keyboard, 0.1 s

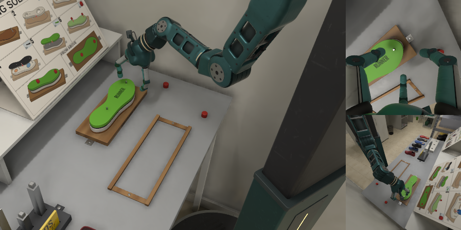R -64 839 1019, -12 98 13, 99 12 -1, 87, tips 0 -54 153, 43 25 152, -44 26 153. Base. Camera 934, 5 71 71, 100 -8 0

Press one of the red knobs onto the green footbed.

> d17 f3 w11 i1 e1 x18 thumb 0 3 0 index -3 -2 0 middle 3 -2 0
